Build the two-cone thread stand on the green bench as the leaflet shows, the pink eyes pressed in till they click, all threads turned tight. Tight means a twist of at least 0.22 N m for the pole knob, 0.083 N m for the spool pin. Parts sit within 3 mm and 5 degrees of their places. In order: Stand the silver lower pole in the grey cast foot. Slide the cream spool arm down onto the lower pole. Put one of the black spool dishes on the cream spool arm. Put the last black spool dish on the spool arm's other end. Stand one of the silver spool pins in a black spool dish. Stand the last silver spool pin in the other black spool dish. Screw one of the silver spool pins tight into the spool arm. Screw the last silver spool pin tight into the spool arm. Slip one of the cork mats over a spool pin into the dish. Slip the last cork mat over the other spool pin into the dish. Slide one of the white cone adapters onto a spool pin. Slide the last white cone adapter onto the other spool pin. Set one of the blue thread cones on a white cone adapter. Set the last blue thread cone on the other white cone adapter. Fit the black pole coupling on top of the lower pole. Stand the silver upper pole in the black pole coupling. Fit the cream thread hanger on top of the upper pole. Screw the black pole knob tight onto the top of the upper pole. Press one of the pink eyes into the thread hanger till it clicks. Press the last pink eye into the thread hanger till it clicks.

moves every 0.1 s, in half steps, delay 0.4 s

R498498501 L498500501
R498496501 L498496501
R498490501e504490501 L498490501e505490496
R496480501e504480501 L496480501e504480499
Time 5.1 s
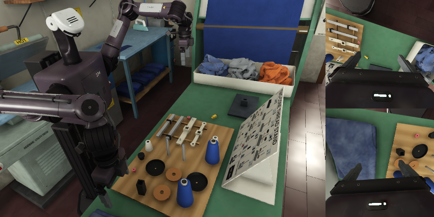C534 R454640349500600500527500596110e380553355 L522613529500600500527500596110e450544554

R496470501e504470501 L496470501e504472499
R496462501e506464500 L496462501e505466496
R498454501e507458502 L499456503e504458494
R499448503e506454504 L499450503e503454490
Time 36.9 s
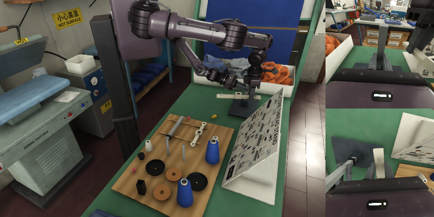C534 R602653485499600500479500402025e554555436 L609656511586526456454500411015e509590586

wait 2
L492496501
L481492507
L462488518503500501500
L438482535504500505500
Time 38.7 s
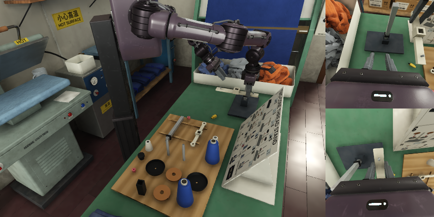C534 R599649489500600500445500416025e554556435 L579648537558576470454500411032e498564616

R482460545501588502500e508454546 L443480553521498541500
R495452562501586502500e504448569 L452482543519498535500e536480482
R508452569500574500500e499450584 L467486531514500527500e534478481
R516460562500550500500e492460584 L479490518510500516500e525480487
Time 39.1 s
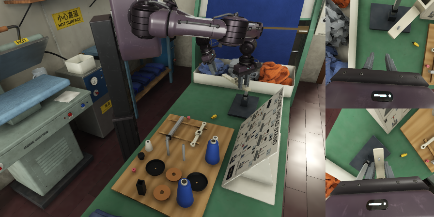C534 R594642496500600500408500462025e555550438 L567645548533593483454500411032e502557617

R517472545502528499500e488476566 L488496509e514488493
R512480527501514497500e492488543 L494496500503500503500
R506488511501506497500e494496525
R501494502502504499500e495498517
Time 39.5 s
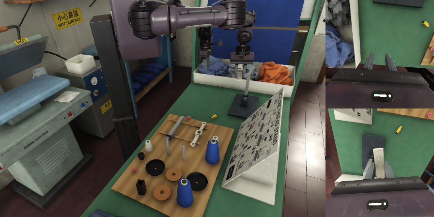C534 R592632509499600499405500532025e556539450 L556641559504600498454500411032e507552615

R499496498e496502512 L499498498500500500500
hold
hold
hold
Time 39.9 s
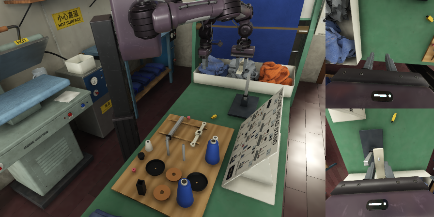C534 R595628517500600499411500545025e554535460 L555640561501600500454501411032e509550614

R497498497
hold
L498498494
L497498492
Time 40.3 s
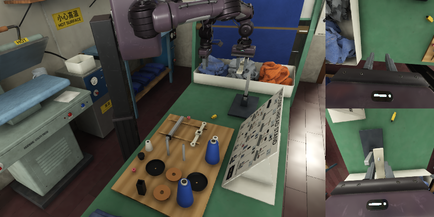C534 R596628517500600500411500546025e554534460 L555640561501600500454500411032e509550614

R498498494
hold
R497498497
hold
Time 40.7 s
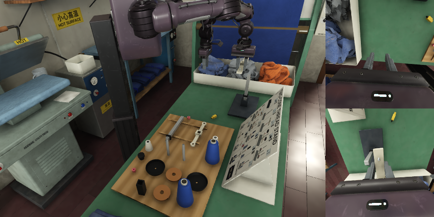C534 R596628517500600500411500546025e554534460 L555640560501600500454501411032e509550614

R496498495
R501500474
R506504447 L499498496
R511506430
R510506428
R506512440
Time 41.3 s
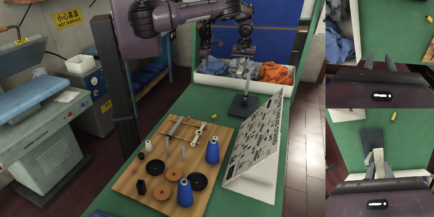C534 R596628517500600499411500546025e554534460 L555640560501600500454500411032e509550614

R504518458
R501522478
R497520492
R497512497
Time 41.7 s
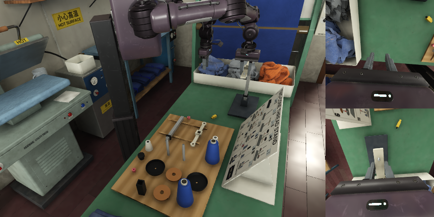C534 R598630504500600500411500546025e556534448 L555640560501600500454501411032e509550614

hold
hold
R497526497
R497554499
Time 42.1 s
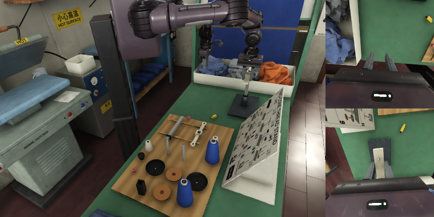C534 R599634499500600500411500546025e556537445 L555640560501600500454501411032e509550614

R497566499e496538525
R497562499e496536525
R497562499e495542527
R497562499e491544529
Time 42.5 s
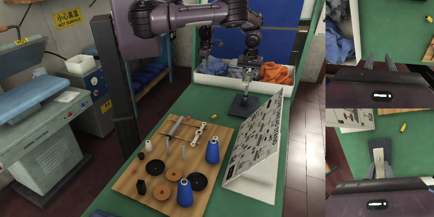C534 R599637499500600500411500546025e556538445 L555640560501600500454501411032e509550614

R497562497e489544529
R497558497
R497542497
R497522499
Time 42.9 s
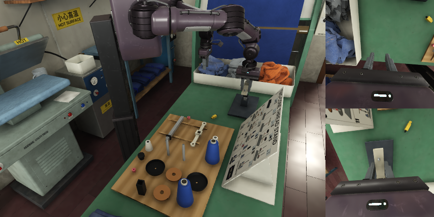C534 R599652499499600499411500546025e555547450 L555640560501600500454500411032e509550614

hold
R496500495
hold
hold
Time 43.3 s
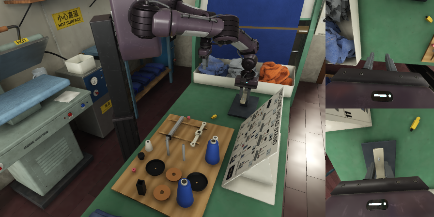C534 R599665499499600500411500546025e553555455 L555640560501600500454501411032e509550614

R497502497500500500517
hold
R496500495
hold
hold
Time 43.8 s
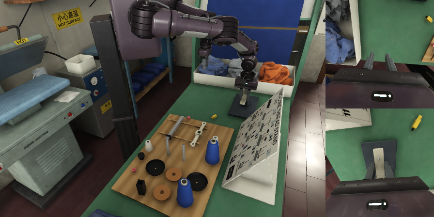C534 R599665499500600500411500546025e553555455 L555640560501600500454501411032e509550614

hold
R497492497
R497480497
R490460495
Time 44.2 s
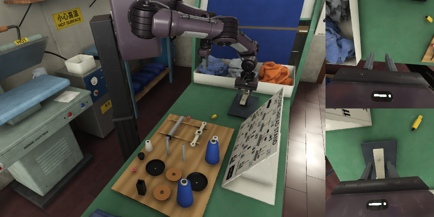C534 R599666499500600500411500546042e553556454 L555640560501600500454500411032e509550614

R476436492498498501500
R446436486500496500540 L508500476500498500540e525492482
R410462475500496500540e506466430 L525502440500494500540e560482455
R388488468500494500540e501482432 L538502412500492500540e579474431
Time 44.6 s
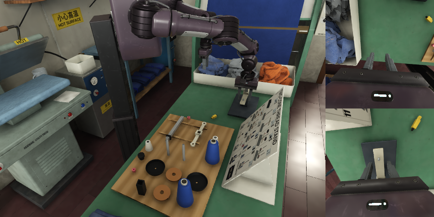C534 R599664499500600500411500546042e554554454 L555640560501600500454500411032e509550614

R381498467501494502540e495494440 L544502405500490500540e580478417
R380500469501494502540e494500449 L544504409502490499540e568494413
R380500474498494501540e493502458 L542504412500492500540
R380500474498496501530e493506469 L537502420500492500540
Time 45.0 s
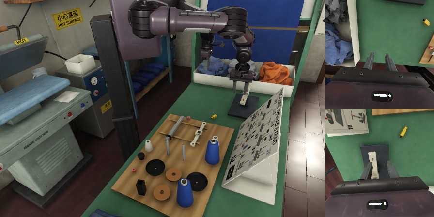C534 R591653498501600500410501544042e556545440 L556641557501600500455500411032e515548610

R380500474499496503500e493506470 L529502434499492498534
R391498476501494502500 L519502453
R410498482 L511500472499498498500
R438500487500498500500 L504498488
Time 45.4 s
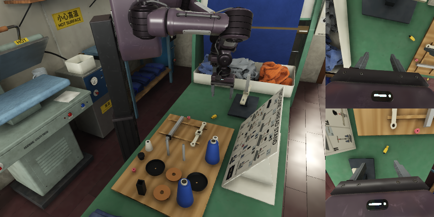C534 R562652490501600500408501539089e554544428 L568642534500600501462501407071e530546592

R461500493
R480500499 L498500501
hold
hold
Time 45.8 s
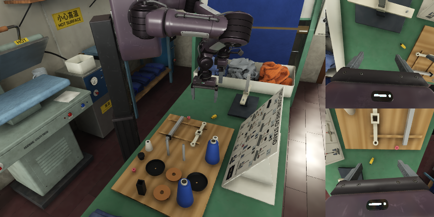C534 R541652485500600500407500537105e553546422 L572642524500600501466501406093e535548581

hold
R497498499
hold
L497498503
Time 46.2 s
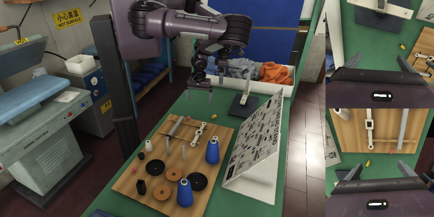C534 R534652484500600500407500536105e553548422 L573642523501600500466501406105e535548580

L498498505
hold
hold
hold
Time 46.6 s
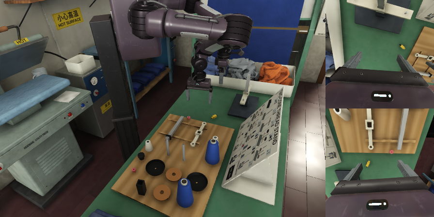C534 R534652484500600500407500536105e553548422 L573642523501600500466501406105e535548580

B501500498
B501499492
B500497483
B499496473
B499495463
